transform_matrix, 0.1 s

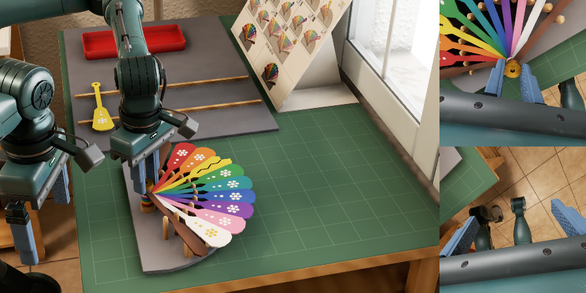R 386 -158 197, 0 0 -100, 0 -100 0, 110. L 451 103 73, 0 1 -100, -43 -90 -1, 24. Base. Camera 715 -800 808, -12 81 -58, 99 15 0
right matrix: 1.000 0.000 0.001 0.386 0.000 -1.000 0.002 -0.158 0.001 -0.002 -1.000 0.197; gripper: 0.110
left matrix: 0.905 -0.426 0.003 0.451 -0.426 -0.905 0.006 0.103 0.000 -0.006 -1.000 0.073; gripper: 0.024
base: 0.000 0.000 0.000

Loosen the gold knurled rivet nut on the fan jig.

right matrix: 1.000 0.000 0.001 0.385 0.000 -1.000 0.002 -0.158 0.001 -0.002 -1.000 0.196
left matrix: 0.999 0.048 -0.001 0.450 0.048 -0.999 0.006 0.104 0.000 -0.006 -1.000 0.073; gripper: 0.000
